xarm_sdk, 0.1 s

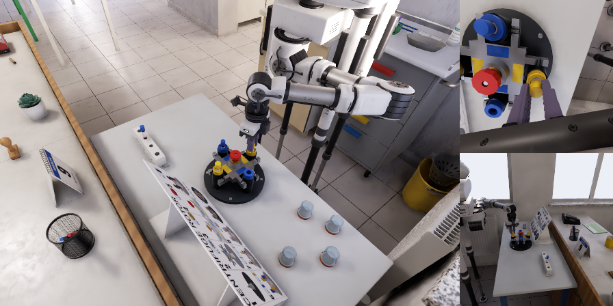R 512 75 131, 1 1 -100, -98 -19 -1, 18. Base. Camera 1035 432 774, -51 -44 -74, -68 74 2
arm.set_servo_cartesian([512.4, 74.9, 130.8, -179.6, 0.2, -78.9])
arm.set_gripper_position(138)
base.move(0.0, 0.0, 0.0)

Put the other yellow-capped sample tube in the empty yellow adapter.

arm.set_servo_cartesian([512.2, 74.9, 127.0, -179.5, 0.3, -78.9])
arm.set_gripper_position(118)
base.move(-0.1, 0.2, 0.0)
